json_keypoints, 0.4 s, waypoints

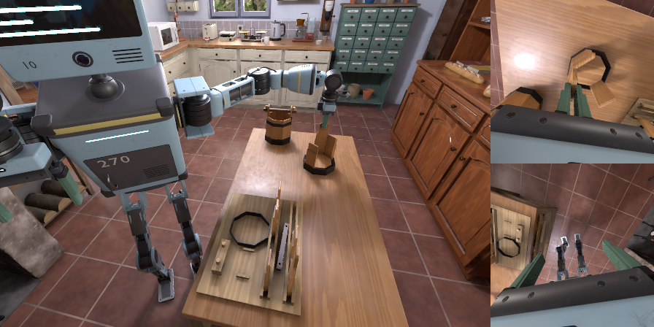R 417 -114 1184, 0 0 -100, 0 -100 0, 110. L 52 823 995, 0 0 -100, 86 -51 0, 8. Base. Camera 836 159 1510, -75 26 -61, 34 94 -2
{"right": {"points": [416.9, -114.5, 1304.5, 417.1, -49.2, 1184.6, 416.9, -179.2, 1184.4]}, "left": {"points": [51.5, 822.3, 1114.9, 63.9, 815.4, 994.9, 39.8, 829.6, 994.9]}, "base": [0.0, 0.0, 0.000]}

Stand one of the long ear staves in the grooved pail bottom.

{"right": {"points": [416.8, -112.9, 1304.8, 416.9, -47.7, 1184.9, 416.7, -177.7, 1184.7]}, "left": {"points": [52.9, 823.5, 1111.9, 74.8, 810.6, 991.8, 29.7, 836.4, 992.0]}, "base": [0.0, 0.1, 0.000]}
